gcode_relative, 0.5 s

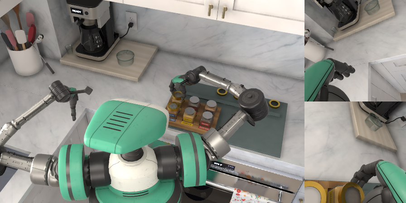R 550 -249 95, 1 -1 -100, 85 53 0, 48, tips 14 15 124, 23 78 125, 6 78 125, -11 43 56, -22 42 51. L 392 227 222, 0 0 -100, -100 0 0, 96, tips 15 12 123, 21 -106 124, 4 -106 125, -13 -107 122, -28 -104 102. Base. Camera -659 -8 1258, 71 -7 -70, -11 -99 -2

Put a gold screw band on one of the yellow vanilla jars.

T1 G91 G1 X-1.8 Y0.5 Z-2.2 A-0.8 B0.7 C-45.8 S33.2
